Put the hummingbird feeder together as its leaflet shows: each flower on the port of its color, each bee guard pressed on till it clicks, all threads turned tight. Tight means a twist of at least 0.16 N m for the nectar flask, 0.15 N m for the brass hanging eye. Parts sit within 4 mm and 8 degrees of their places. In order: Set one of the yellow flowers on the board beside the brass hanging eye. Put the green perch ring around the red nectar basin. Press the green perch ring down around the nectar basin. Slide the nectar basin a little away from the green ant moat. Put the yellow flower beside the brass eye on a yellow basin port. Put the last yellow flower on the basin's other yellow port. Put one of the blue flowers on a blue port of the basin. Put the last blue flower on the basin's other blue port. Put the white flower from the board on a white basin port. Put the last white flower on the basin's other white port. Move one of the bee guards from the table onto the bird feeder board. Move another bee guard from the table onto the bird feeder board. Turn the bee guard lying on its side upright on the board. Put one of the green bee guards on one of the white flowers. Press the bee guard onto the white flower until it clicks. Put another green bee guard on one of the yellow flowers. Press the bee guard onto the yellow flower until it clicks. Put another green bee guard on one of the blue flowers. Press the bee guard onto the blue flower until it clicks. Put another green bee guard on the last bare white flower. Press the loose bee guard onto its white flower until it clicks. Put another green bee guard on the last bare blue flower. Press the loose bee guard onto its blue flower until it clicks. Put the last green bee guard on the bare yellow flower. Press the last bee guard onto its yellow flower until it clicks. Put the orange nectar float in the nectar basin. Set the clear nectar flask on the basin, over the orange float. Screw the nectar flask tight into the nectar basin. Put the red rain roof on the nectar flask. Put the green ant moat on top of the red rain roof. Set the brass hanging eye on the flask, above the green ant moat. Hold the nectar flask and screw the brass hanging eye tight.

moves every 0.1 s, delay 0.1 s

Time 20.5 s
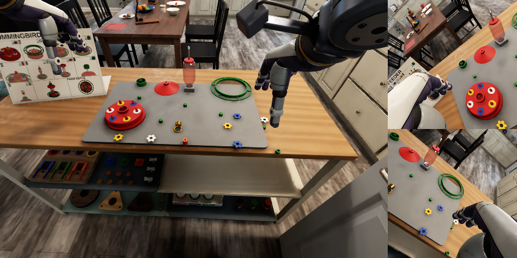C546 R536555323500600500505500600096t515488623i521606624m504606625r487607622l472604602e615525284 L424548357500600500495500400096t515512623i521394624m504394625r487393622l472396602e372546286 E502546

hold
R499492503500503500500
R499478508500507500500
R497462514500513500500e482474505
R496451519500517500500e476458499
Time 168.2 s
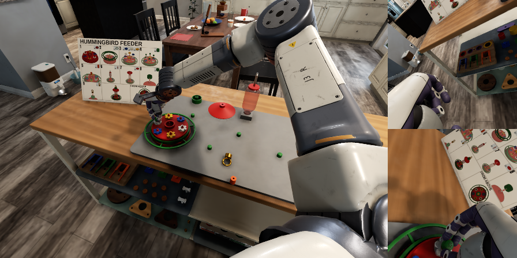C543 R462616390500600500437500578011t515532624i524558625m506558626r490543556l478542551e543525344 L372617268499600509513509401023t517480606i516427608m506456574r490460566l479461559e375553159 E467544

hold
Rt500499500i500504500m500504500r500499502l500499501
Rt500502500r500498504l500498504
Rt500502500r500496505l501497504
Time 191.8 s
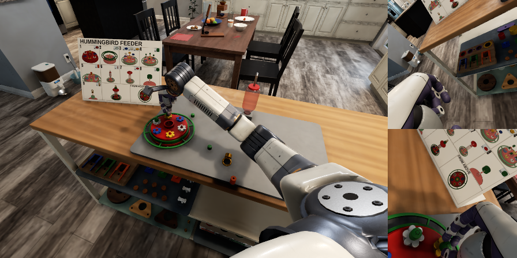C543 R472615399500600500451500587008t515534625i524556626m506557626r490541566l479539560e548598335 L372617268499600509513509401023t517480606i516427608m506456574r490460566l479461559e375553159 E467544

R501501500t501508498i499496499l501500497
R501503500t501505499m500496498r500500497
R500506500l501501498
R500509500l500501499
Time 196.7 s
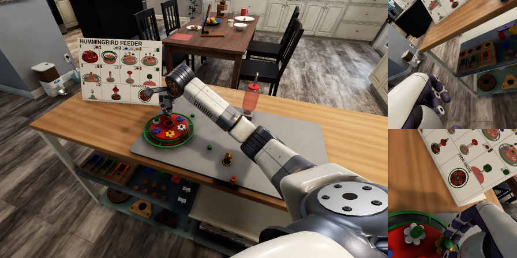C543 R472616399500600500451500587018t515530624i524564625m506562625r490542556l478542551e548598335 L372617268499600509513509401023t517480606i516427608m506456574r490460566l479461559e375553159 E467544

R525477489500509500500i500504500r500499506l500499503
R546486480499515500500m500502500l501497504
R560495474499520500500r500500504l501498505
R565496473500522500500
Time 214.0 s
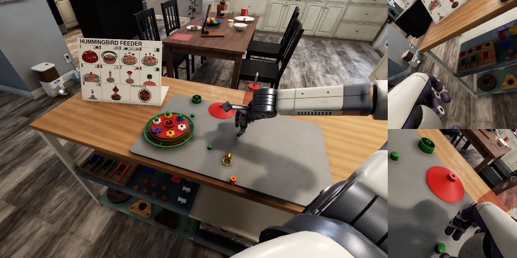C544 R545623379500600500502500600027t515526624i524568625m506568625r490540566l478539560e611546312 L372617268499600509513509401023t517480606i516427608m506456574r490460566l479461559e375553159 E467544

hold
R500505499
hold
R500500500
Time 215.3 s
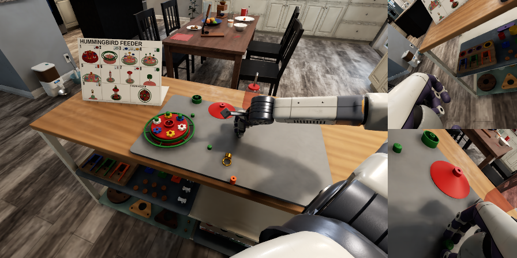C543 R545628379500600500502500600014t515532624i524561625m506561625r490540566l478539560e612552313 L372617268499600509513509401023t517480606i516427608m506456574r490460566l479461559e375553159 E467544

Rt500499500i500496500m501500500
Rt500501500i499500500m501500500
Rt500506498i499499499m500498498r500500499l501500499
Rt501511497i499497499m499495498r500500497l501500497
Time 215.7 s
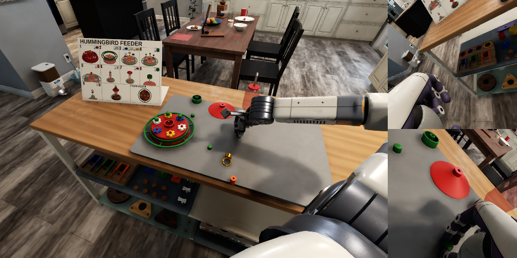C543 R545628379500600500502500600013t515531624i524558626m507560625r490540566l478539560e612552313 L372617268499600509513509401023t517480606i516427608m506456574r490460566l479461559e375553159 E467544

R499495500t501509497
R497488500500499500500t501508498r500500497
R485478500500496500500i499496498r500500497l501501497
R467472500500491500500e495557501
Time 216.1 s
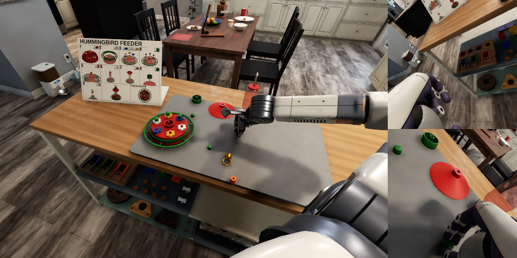C543 R545626379500600500502500600010t515534624i524558626m506559625r490540563l479539557e612550313 L372617268499600509513509401023t517480606i516427608m506456574r490460566l479461559e375553159 E467544

R451470501500486500500r500500497e482586508
R441471501500483500500r500500497l500500498e463583520
R435473502500482500500t501510497i500496499l500500498e450561530
R432476501500483500500i500495499m500495498r500501497l500500498
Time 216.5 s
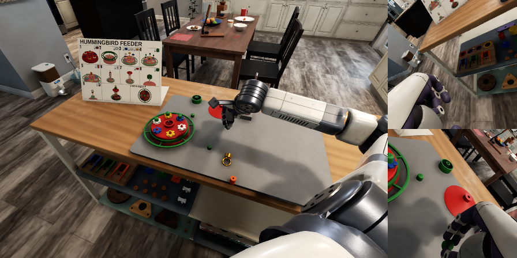C543 R529615380500600500486500599010t515533624i523558625m506558625r491540560l479540554e606575316 L372617268499600509513509401023t517480606i516427608m506456574r490460566l479461559e374553159 E467544

R431483501500483500500l500501498
R431492501500483500500t500509497
R437503501500484500500r499501499
R447514501500486500500
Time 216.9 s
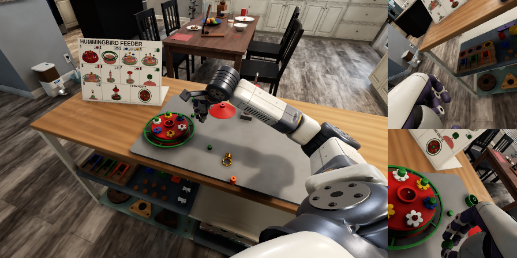C543 R503609380500600500464500593009t515534624i524558625m506558625r491541557l479540551e584590328 L372617268499600509513509401023t517480606i516427608m506456574r490460566l479461559e375553159 E467544

R465516500501490500500t501510497i498494498r499501499l500501500
R482510500t501511497r500502499
hold
hold
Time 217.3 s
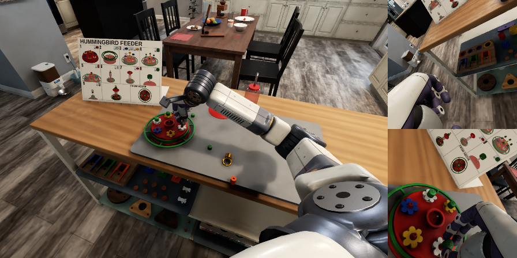C543 R487613381501600500451500587009t515534624i524558625m506558625r490542556l478541551e572594331 L373617268499600509513509401023t517480606i516427608m506456574r490460566l479461559e375553159 E467544

hold
R501503501
R502506501
R502510501
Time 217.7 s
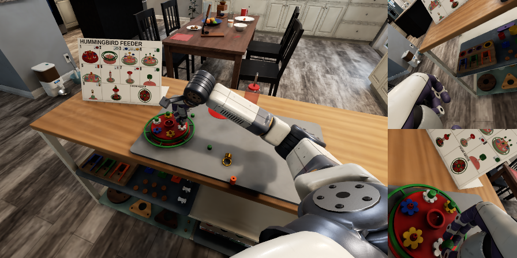C543 R487614381500600500451500587009t515534624i524558625m506558625r490543556l478542551e572595331 L372617268499600509513509401023t517480606i516427608m506456574r490460566l479461559e375553159 E467544

R501511500
R500508500
hold
hold
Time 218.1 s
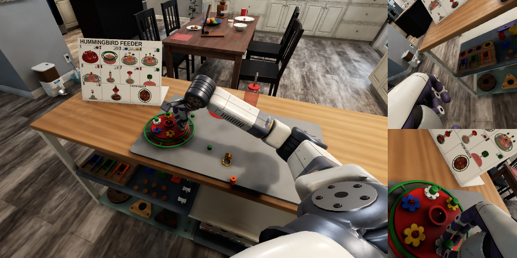C543 R488617381500600500451500587009t515534624i524558625m506558625r490543556l478542551e573596330 L372617268499600509513509401023t517480606i516427608m506456574r490460566l479461559e375553159 E467544

hold
R500499500t501505499i499497499m500497499
R500497500t500499500i500499500m500499500
R500496501t500498500i500502500m500502500
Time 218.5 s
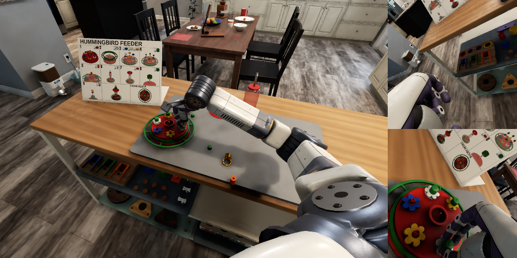C543 R488617381500600500451500587009t515534624i524558625m506558625r490543556l478542551e573596330 L372617268499600509513509401023t517480606i516427608m506456574r490460566l479461559e375553159 E467544

R500495501t500498500i500503500m500503500
hold
Rt500499500
Rt500500499i500502500m500502500r500499502l500499501
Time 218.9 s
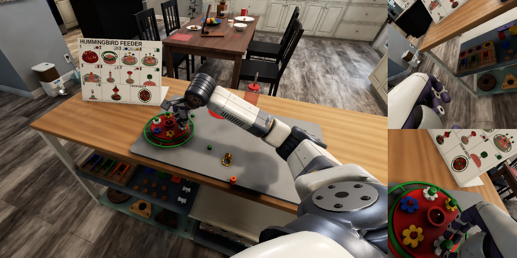C543 R488615381500600500451500587014t515532624i524561625m506561625r490543556l478542551e572595331 L372617268499600509513509401023t517480606i516427608m506456574r490460566l479461559e375553159 E467544

Rt500499500r500496503l500499504
Rr500499505l500499503
Rt500503501i500495500m501496500r500499509l501498507
Rr500500507
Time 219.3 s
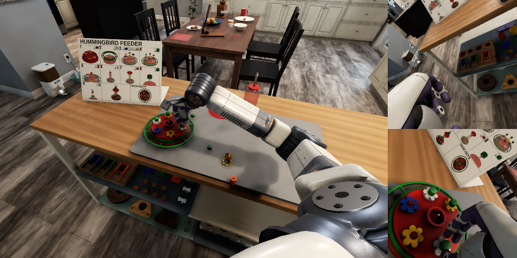C543 R488615381500600500451500587017t515531624i524563625m506563625r490540559l478540554e573595331 L372617268499600509513509401023t517480606i516427608m506456574r490460566l479461559e375553159 E467544

Rt500504500i500494500m500495500
Rt500505500i500494500m500495500
Rt500501500i500499500m500495500
R500501500m500495500
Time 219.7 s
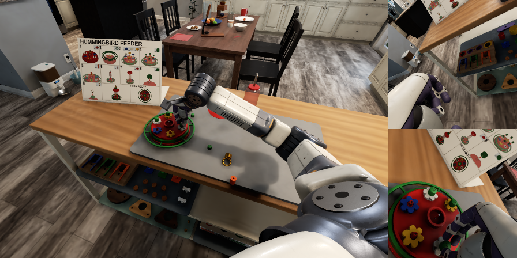C543 R488615381500600500451500587008t515534625i524557626m506557625r490540566l479539559e572595331 L372617268499600509513509401023t517480606i516427608m506456574r490460566l479461559e375553159 E467544

Rt501507498i499495498m500497498
Rt501510497i499493498r500500498l500501499
Rt501511497i499493498m499497498r500500497l500501498
R500503499t500508498i499495499
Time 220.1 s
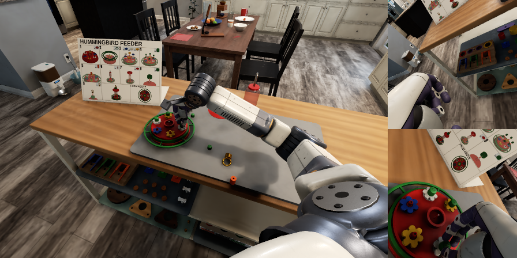C543 R488615381500600501451500587006t515535625i524556626m507556625r490540566l479539559e572595331 L372617268499600509513509401023t517480606i516427608m506456574r490460566l479461559e375553159 E467544

R500505500t501507498l500500498
R500509500t501504499m500496498
R501512500
R501514500
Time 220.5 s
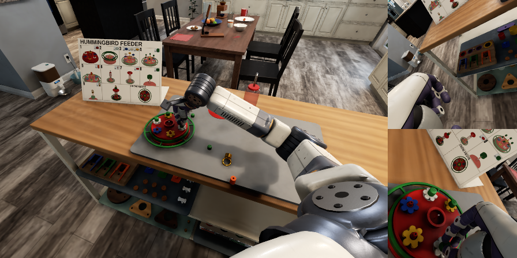C543 R487615382500600501451499587002t515538624i524554626m506555625r490540563l478540557e573595331 L372617268499600509513509401023t517480606i516427608m506456574r490460566l479461559e375553160 E467544

R500515499
R500515500498500499500
hold
hold
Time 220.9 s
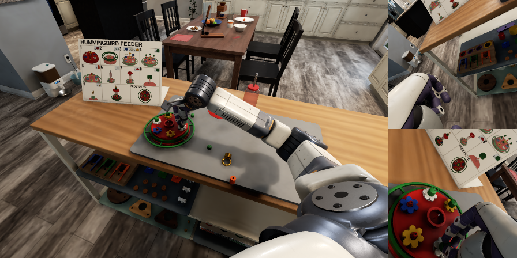C543 R487616382499600502451498587002t514538624i524553625m506555625r490540563l478539557e573596331 L372617268499600509513509401023t517480606i516427608m506456574r490460566l479461559e374553160 E467544

hold
hold
R500507499t501504499m500498499
R500501499t500501500i500499500m500499500
R500500500t500499500i500501500m500501500
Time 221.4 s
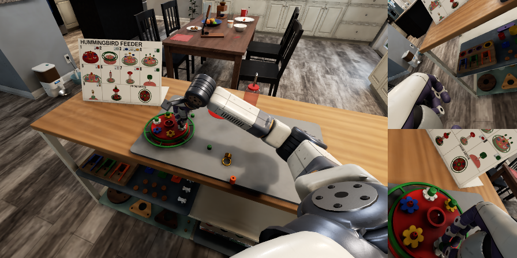C543 R487615382499600501451499587002t514538624i524554626m506556625r490540563l478539557e573596331 L372617268499600509513509401023t517480606i516427608m506456574r490460566l479461559e374553160 E467544

R500502500t500496500i500503500m500503500
R500505499t500494500i500505500m500505500
R500508500t501492501i500510500m500506500r500500501l500500501
Rt501493500i500510499r500500502l500500502
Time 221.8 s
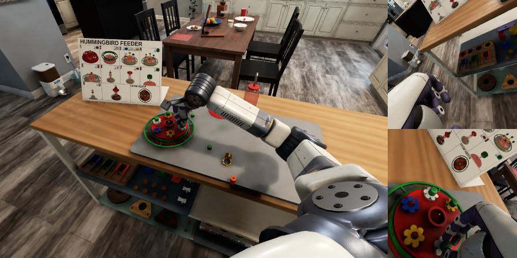C543 R487616381500600500451500587010t514533624i524557625m506559625r490540563l478539557e572595331 L372617268499600509513509401023t517480606i516427608m506456574r490460566l479461559e375553159 E467544

R501504501t501498500i499508499m500503500
Ri500502500r500500502
Ri500498501l501500501
hold
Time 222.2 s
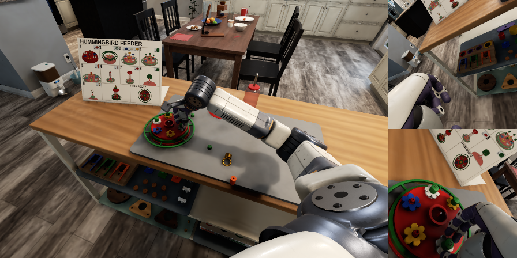C543 R488617381500600500451500587020t515530624i524566625m506563625r490540565l478539558e573596330 L372617268499600509513509401023t517480606i516427608m506456574r490460566l479461559e375553159 E467544

Rt500504500i500496500m501496500
Ri500494500
Rm500495500
Rt500499500i500495500m500495500
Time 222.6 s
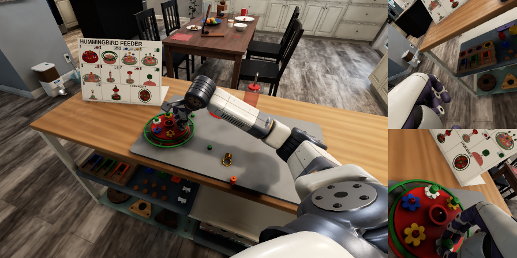C543 R488617381500600500451500587013t515532624i524560626m507560625r490540566l479539559e573596330 L372617268499600509513509401023t517480606i516427608m506456574r490460566l479461559e375553159 E467544

Ri500499499m500495500
Rt500505499i499496499m500498499
Rt501511497i498494498m499496497r500500497l500500498
Rt501514496i498492498m499495497
R500499499t501510497i499494498m500496498l500500497
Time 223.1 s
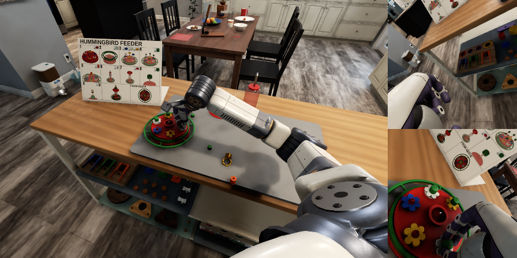C543 R488617381500600500451500587009t515534624i524559626m506557625r490540564l479539558e573596330 L372617268499600509513509401023t517480606i516427608m506456574r490460566l479461559e375553159 E467544

R500496500i499493498m500496498r500500497
R500495500l501501498
Rt501510497i499492497m500495498r500500497l501501498
Rt501512497i498491497r500500497l500501498
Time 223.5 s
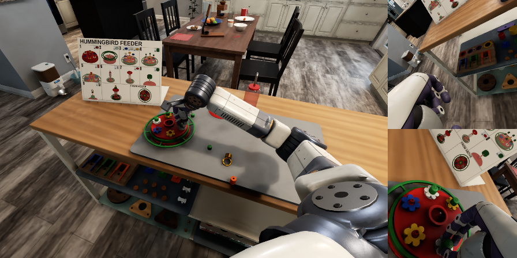C544 R488617381500600500451500587009t515534624i524559626m506557625r490540561l479540555e573596330 L372617268499600509513509401023t517480606i516427608m506456574r490460566l479461559e375553159 E467544

Rt501513496m500494497l500500498
Rt501514496i498491497r500501497l500500498
Rt501510497i499493498m499495498r500501498
Rt500503499i500497499m500498499r500500501l500500501
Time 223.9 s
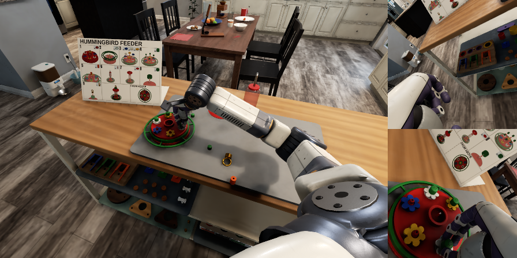C544 R488616381500600500451500587009t515534624i524558626m507557625r491541558l479540553e573596330 L372617268499600509513509401023t517480606i516427608m506456574r490460566l479461559e375553159 E467544

R500501500t500499500i500501500m500501500
R500502500t500497500i500503500m500503500
R500501500t500495500i500505500m500505500
R501489499t500492500i499509500m500511500r500500502l500500502
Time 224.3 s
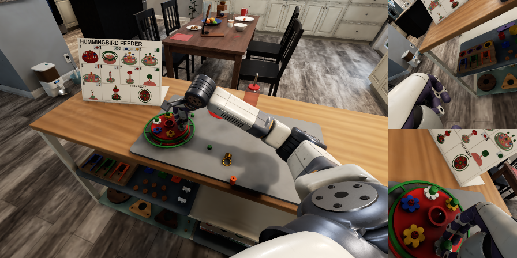C543 R488617381500600500451500587013t515531624i524560626m506559625r491540559l479540554e573596330 L372617268499600509513509401023t517480606i516427608m506456574r490460566l479461559e375553159 E467544

R505478496t500494500m500508500l500499504
R522476486t500497500
R540484475r499500502l501499503
R554497467t500501500l500500502
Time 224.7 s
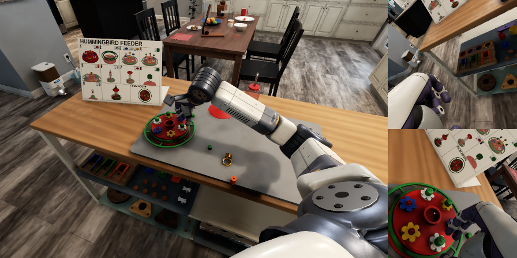C544 R493610378500600500451500587028t515525624i523568626m506568625r491540561l478539557e575593331 L373617268499600509513509401023t517480606i516427608m506456574r490460566l479461559e375553159 E467544

R556505465r500500502e570466468
R549513468r500500502l500500501
R537516475r500500502
R521513485r500500502
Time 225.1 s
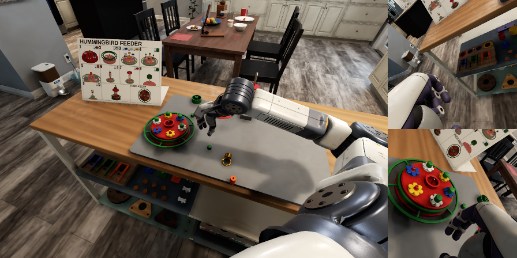C543 R512612365500600501451499587027t515526624i523568626m506568625r490540564l478539559e599582320 L372616268499600509513509401023t517480606i516427608m506456574r490460566l479461559e374553159 E467544

Rr500500502
hold
hold
hold
